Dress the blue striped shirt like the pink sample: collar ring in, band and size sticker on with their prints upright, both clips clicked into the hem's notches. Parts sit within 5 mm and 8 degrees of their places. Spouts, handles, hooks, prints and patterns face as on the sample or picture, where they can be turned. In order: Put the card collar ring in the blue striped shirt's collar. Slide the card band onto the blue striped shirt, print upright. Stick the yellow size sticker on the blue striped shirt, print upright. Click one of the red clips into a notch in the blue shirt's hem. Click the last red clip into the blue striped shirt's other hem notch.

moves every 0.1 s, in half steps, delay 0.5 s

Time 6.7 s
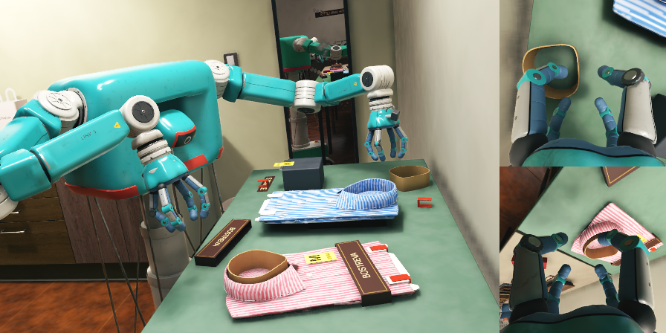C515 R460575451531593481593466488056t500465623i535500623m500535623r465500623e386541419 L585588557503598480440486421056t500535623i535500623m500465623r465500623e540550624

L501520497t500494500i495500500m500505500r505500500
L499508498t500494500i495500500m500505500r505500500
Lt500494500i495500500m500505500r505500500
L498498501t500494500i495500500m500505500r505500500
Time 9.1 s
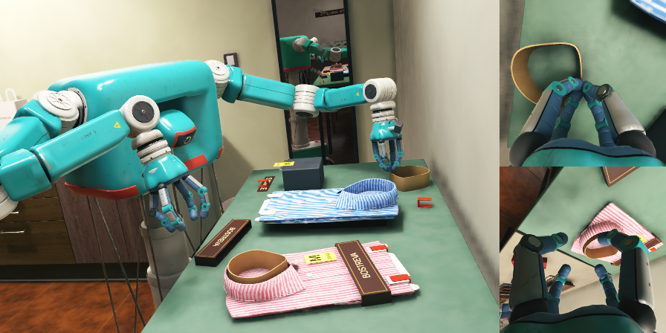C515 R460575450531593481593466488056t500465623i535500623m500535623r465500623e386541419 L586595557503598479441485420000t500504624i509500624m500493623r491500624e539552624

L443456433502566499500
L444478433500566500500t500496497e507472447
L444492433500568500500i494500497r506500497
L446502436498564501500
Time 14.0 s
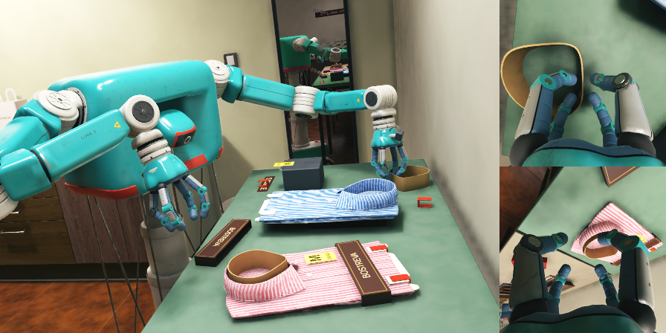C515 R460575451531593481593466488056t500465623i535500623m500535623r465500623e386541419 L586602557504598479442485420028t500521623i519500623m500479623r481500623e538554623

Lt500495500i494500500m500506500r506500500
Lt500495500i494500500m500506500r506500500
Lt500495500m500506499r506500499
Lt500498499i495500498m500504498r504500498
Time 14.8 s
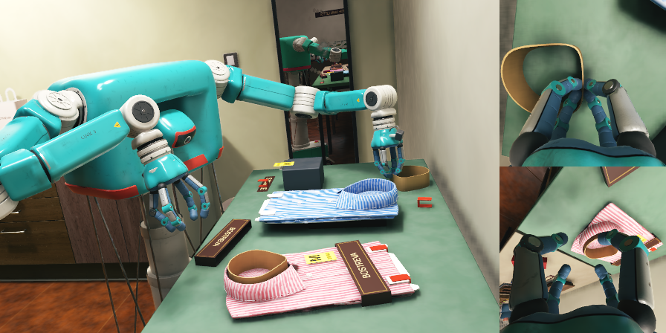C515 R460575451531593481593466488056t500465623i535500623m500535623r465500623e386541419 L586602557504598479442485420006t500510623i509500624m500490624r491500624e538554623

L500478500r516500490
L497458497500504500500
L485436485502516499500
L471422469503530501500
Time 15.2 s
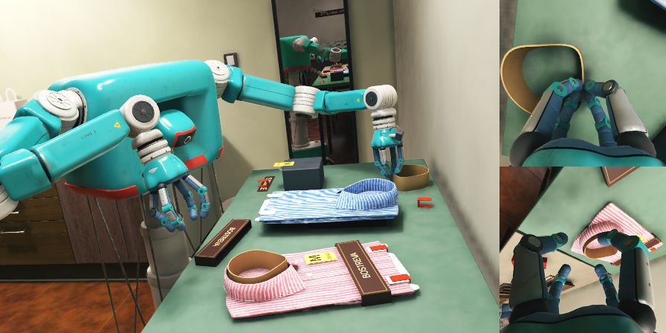C515 R460575451531593481593466488056t500465623i535500623m500535623r465500623e386541419 L586602557504598479442485420002t500508623i507500623m500492623r493500623e538554623

L460418454503544501500
L450424441503556501500
L443444433503562501500
L441464430501564502500e505490437
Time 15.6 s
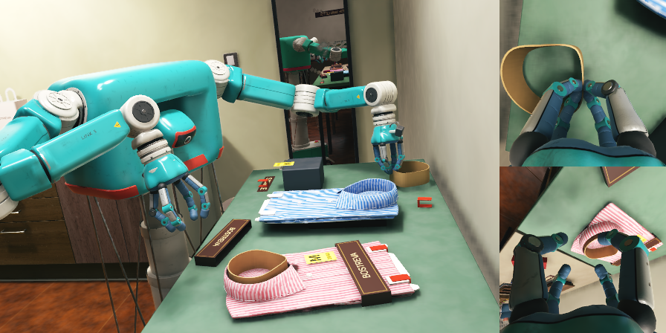C515 R460575451531593481593466488056t500465623i535500623m500535623r465500623e386541419 L586598557503598479441485421002t500507622i507500623m500492623r493500623e539552623

L441484430499566503500e500498435
L441498430497566503500e495502434
L443504435495562502500
L450508441495556502500
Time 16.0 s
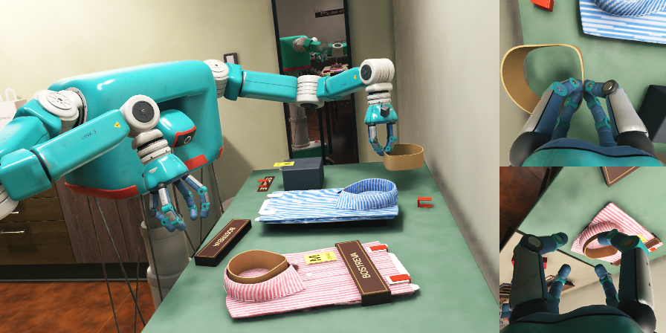C515 R460575451531593481593466488056t500465623i535500623m500535623r465500623e386541419 L578581547497598481419486443001t500507622i507500623m500492623r493500623e542544616

L463506455495542502500
L475502472496526502500
L485500487498514501500
hold
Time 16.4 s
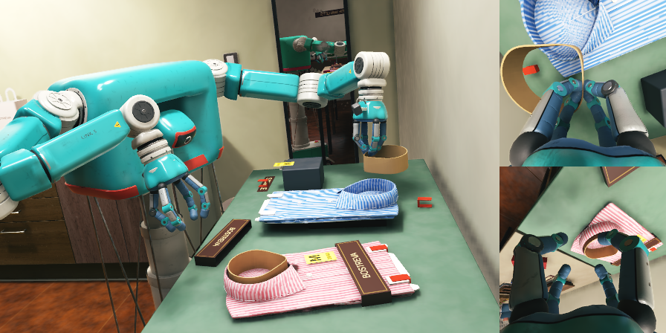C515 R460575451531593481593466488056t500465623i535500623m500535623r465500623e386541419 L564578529485598486401484495001t500507622i507500623m500492623r493500623e542543599

hold
hold
L499500503
L499504503498498501500i483501489m500514492r516501490
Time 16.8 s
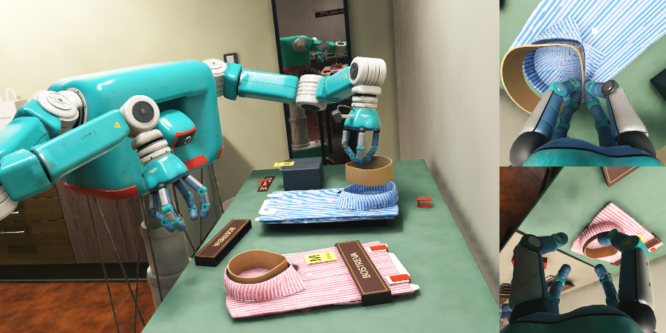C515 R460575451531593481593466488056t500465623i535500623m500535623r465500623e386541419 L557579521480597487404483522001t500507622i507500623m500492623r493500623e541543593

L499508503
L498508501498496501500
L498508501
L498508501498498501500
L500510500
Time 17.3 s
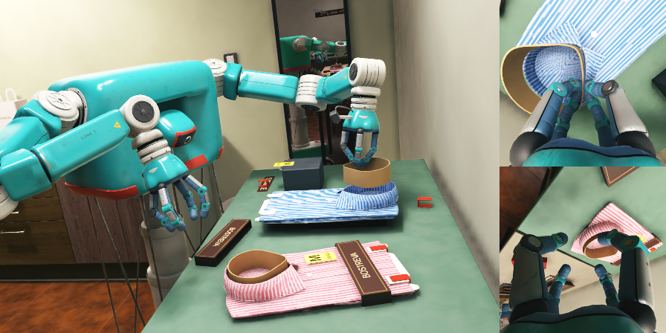C515 R460575451531593481593466488056t500465623i535500623m500535623r465500623e386541419 L556580520480597487404483524001t500507622i507500623m500492623r493500623e541543593

L500508500
L498508501
L496508502
L499508503
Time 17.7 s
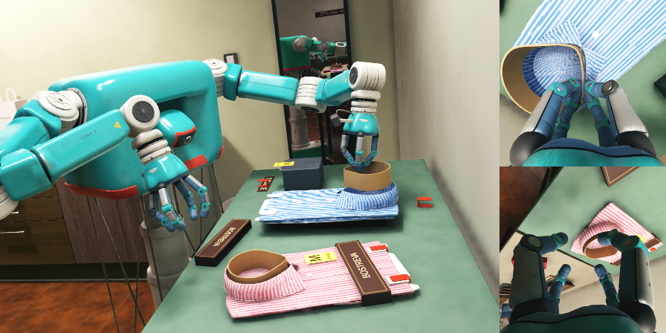C515 R460575451531593481593466488056t500465623i535500623m500535623r465500623e386541419 L556582520479597486404483522002t500507622i507500623m500492623r493500623e541545594

L498508501
L498510501
L498508501
L498508501
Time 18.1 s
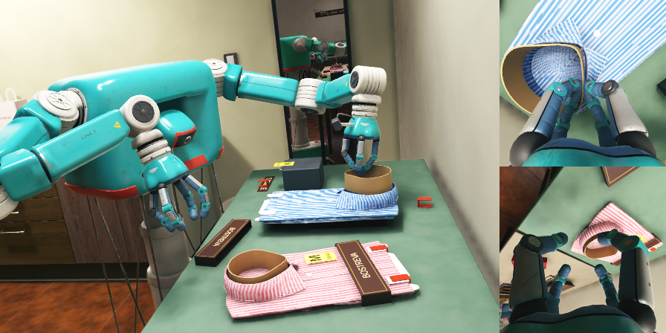C515 R460575451531593481593466488056t500465623i535500623m500535623r465500623e386541419 L556584520479597485404483522002t500507622i507500623m500492623r493500623e540546594

L498508501
L498508501
L500508500i483501489r516501490
L500508500i483501489r516501490
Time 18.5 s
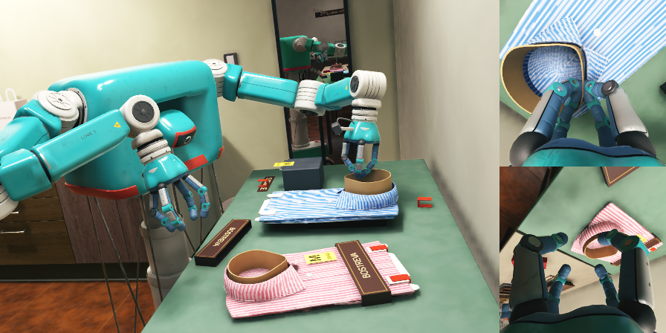C515 R460575451531593481593466488056t500465623i535500623m500535623r465500623e386541419 L556587520479597485404483522002t500507622i507500623m500492623r493500623e540547594

L499510503i483501489r516501490
L498496501i483501489r516501490
L498496501i483501489r515501491
Li483501489m500513492r516501490
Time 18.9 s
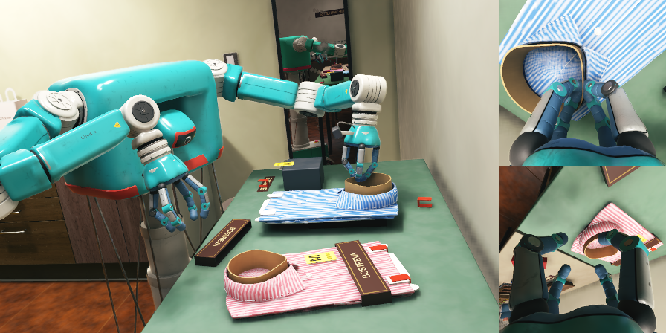C515 R460575451531593481593466488056t500465623i535500623m500535623r465500623e386541419 L556589520479597485404483522002t500507622i507500623m500492623r493500623e540548594

Li483501489r516501490
Li483501489r516501490
Li483502488r516502490
Lt500492496i487501492m500510495r512501493
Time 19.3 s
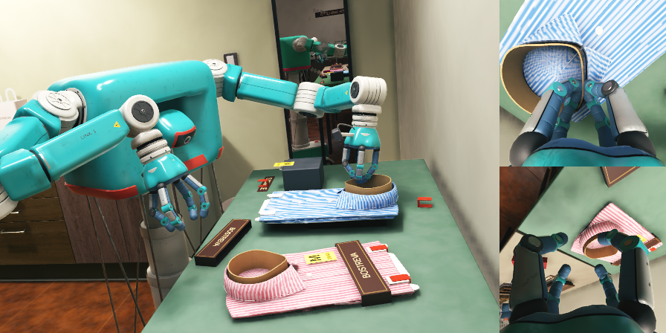C515 R460575451531593481593466488056t500465623i535500623m500535623r465500623e386541419 L556590520479597485404483522002t500507622i507500623m500492623r494500623e540548594

L499498503t500497499i495500498m500504499r504500498
Lt500501500i501500500m500499500r499500500
Lt500502500i502500500m500498500r498500500
Lt500503499i503500499m500497499r496500500
Lt500504499i504500499m500496499r495500500
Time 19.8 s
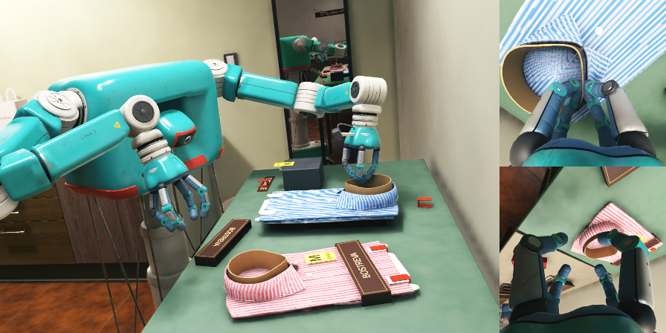C515 R460575451531593481593466488056t500465623i535500623m500535623r465500623e386541419 L556590520479597485404483522002t500507622i507500623m500492623r494500623e540548594

Lt500505500i506500500m500495500r493500501
Lt500503501i505500500r492500501
Li503500500r491500502
Lm500499500r491500502
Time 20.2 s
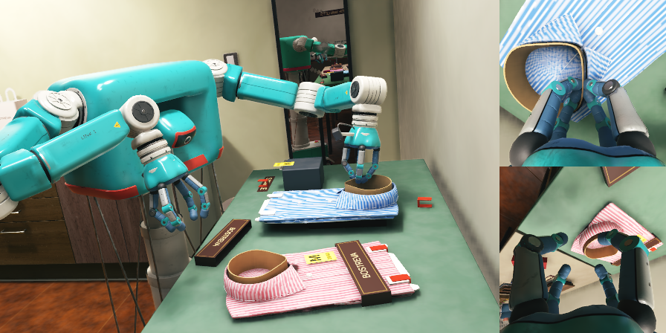C515 R460575451531593481593466488056t500465623i535500623m500535623r465500623e386541419 L556590520479597485404483522006t500510623i509500624m500490623r492500623e540548594

Lm500501500r491500503
Lm500501500r491500503
Li499500500r491500504
R499498503t500495500i505500500m500505500r495500500 L501496502
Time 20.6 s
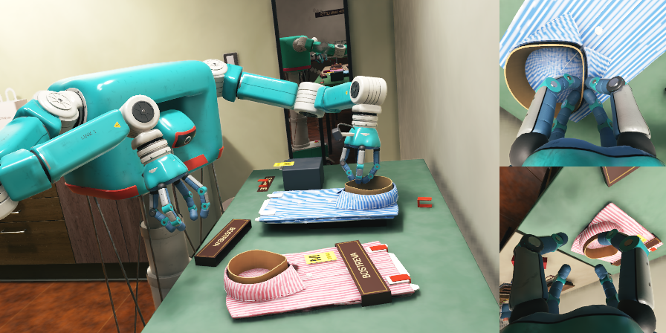C515 R460575451531593481593466488056t500465623i535500623m500535623r465500623e386541419 L556590520479597485404483522015t500514623i514500623m500486623r490500621e540548594

R502504514500494504500t500487500i513500500m500513500r487500500 L499480503r492500504
R506510528500486509500t500484500i516500500m500516500r484500500 L496466506498498496500r492500504
R510516539501480513500t500488500i512500500m500512500r488500500 L474464516493498484500r500500501
R510522548503476516500 L449468529490496472500r505500499
R512526558504472518500 L430474539488496468500r506500498
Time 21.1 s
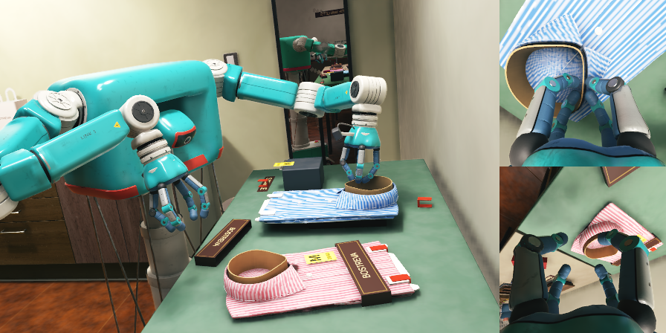C515 R460575451531593481593466487056t500465623i535500623m500535623r465500623e386541419 L556589520479597485404483522015t500514623i515500623m500486623r487500621e540548594

R517532569504466520500e571518517 L413478545487496466500r505500498e498518564
R518536575506462524500e578504518 L401480548489498470500e495518553
R518536575509462526500e576506524 L398480551491498474500e496512537
R515530565510466524500 L409482546492498477500e499504522
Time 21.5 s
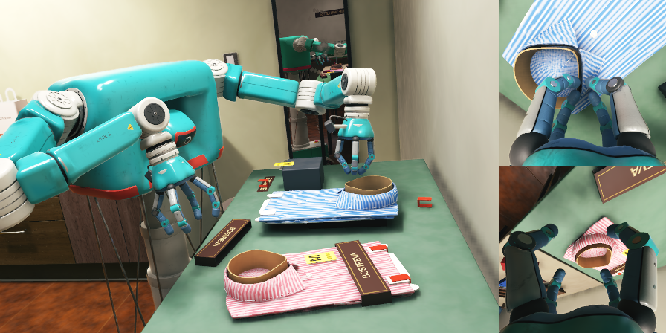C515 R461579457526595485596474498085t500450623i549500623m500549623r451500623e392543420 L553584523488598482403492521015t500514623i514500623m500486623r480500625e541547598

R509522546508476518500 L432486534494498485500e503490512
R506512528505486511500e529496511 L457492521497500493500e507480506
R503504512504494505500 L480494509e505484502
R500500504503498501500 L495496502500500500500
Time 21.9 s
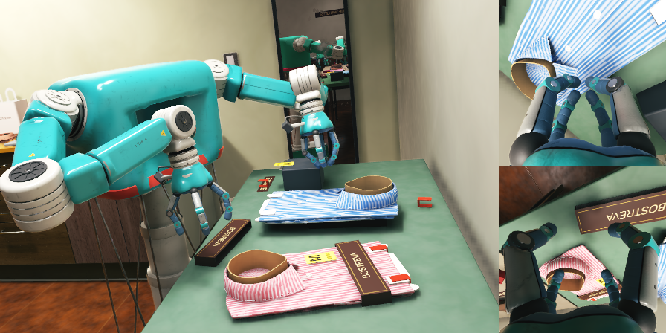C515 R465587472512599493597490523088t500449623i550500623m500550623r450500623e407546424 L534579532512596474403517518015t500514623i514500623m500486623r485500623e541550612

R498498501
hold
hold
hold
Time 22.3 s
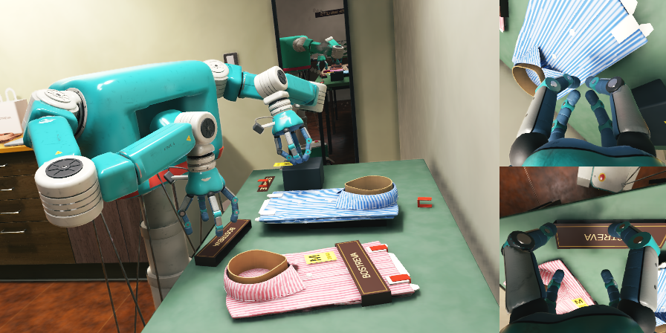C515 R467591481500600499592500538088t500449623i550500623m500550623r450500623e418548428 L522577538523593470405528516015t500514623i514500623m500486623r486500623e541548616

L496498502
hold
L498498501
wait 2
R497516497
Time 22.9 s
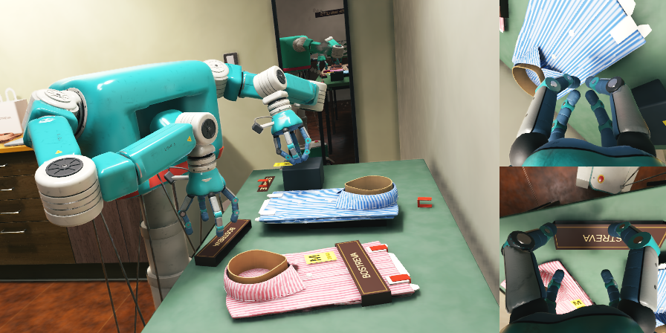C515 R467591481500600500592500539088t500449623i550500623m500550623r450500623e418548428 L522577538522593470405528516015t500514623i514500623m500486623r486500623e541548616

R493534494498500501500
R493540494
R497536497
R496530500 L498498501
R496520502
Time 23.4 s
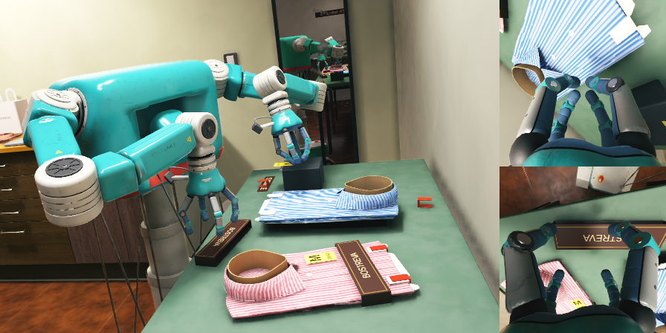C515 R467592481500600500592500539088t500449623i550500623m500550623r450500623e418548428 L522577538522593470405528516015t500514623i514500623m500486623r486500623e541548616

R498510501
hold
hold
hold
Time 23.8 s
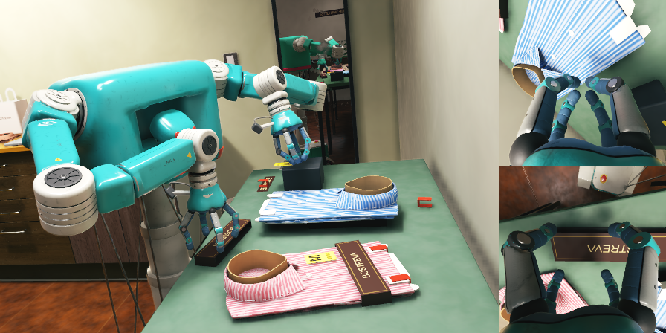C515 R466601480499600500592501539088t500449623i550500623m500550623r450500623e416552429 L522577538522593470405528516015t500514623i514500623m500486623r486500623e541548616

Rt500510500i492500500m500492500r508500500
Rt500513500i488500500m500488500r512500500
Rt500512500i488500500m500488500r512500500
Rt500502500i496500500m500496500r504500500
Rt500504500i493500499m500493499r507500499
Rt500507499i490500498m500489498r510500498
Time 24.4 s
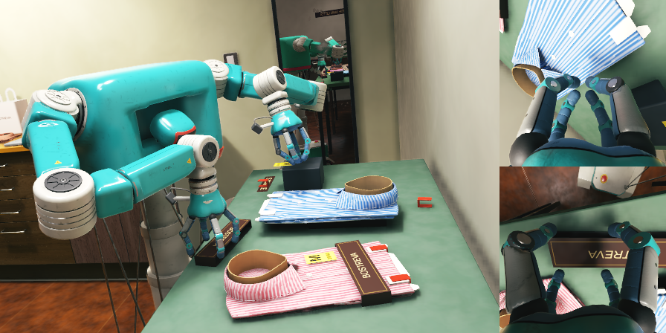C515 R465603480500600500592500539088t500449623i550500623m500550623r450500623e415553429 L521577538522593470405528516015t500514623i514500623m500486623r486500623e541548616

Rt500508499i488500498m500488498r512500498
Rt500508499i487500498m500488498r512500498
Rm500488498
Rt500508498
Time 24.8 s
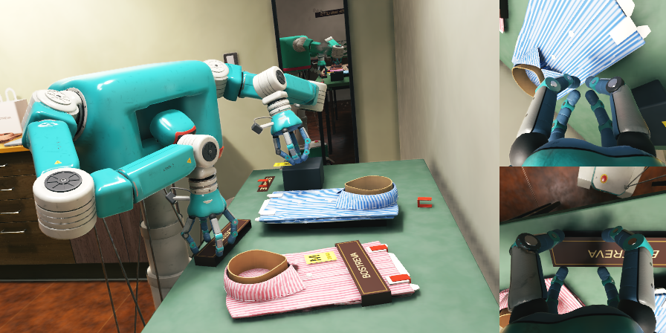C515 R465603480500600500592500539068t500460623i541500623m500541623r459500623e415553429 L521577538522593470405528516015t500514623i514500623m500486623r486500623e541548616

hold
R501490502 L504500498499498503500t500506500i507500500m500493500r494500500
R501472502 L512504493498492510500
R507460521500496500500 L522512486494482520500m500494500
R521462552499492498500 L532522479490474528500
R532470582500488500500 L543528475490468537500t500501500
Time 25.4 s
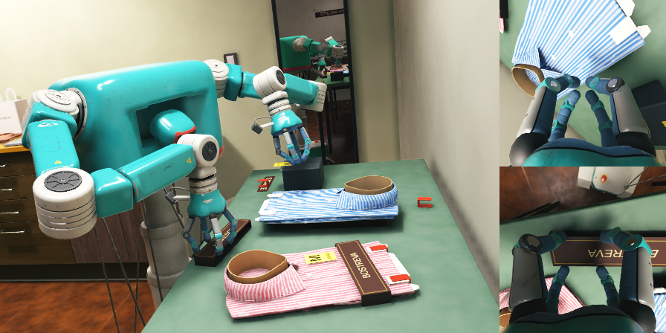C515 R465603480500600500592500539062t500463623i538500623m500538623r462500623e415553429 L521577538522593470405528516015t500514623i514500623m500486623r486500623e541548616

R539480599500484500500e598478553 L551530471491464543500
R541490598500484500500e594474560 L551530471492464543500
R538494592500484500500 L545528474495466539500
R534500573500488500500 L536522478497472532500
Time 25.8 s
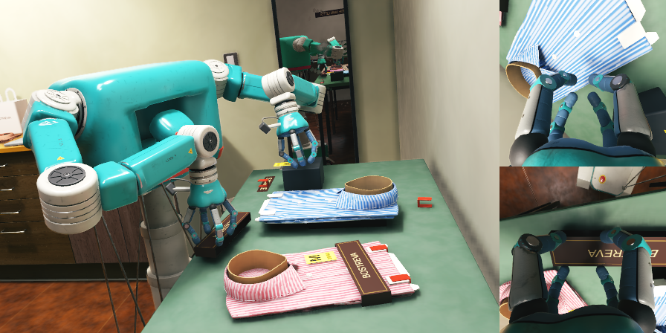C515 R467597483500600500591500540062t500463623i538500623m500538623r462500623e418551429 L525580536515594469402518506026t500520623i520500623m500480623r480500623e541549617

R529510537499494498500 L524516485499480522500
R521512513 L514508492501488513500
R510506502502498499500 L505500496500496504500
hold
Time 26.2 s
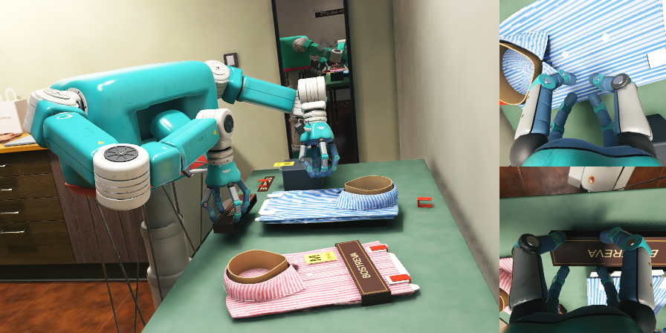C515 R475594504500600499586501550062t500463623i538500623m500538623r462500623e437548440 L536587530494593465403486479028t500520623i521500623m500479623r480500623e538556618

hold
hold
R505496502500504500500 L497510503
R511494504500506500500 L497524503
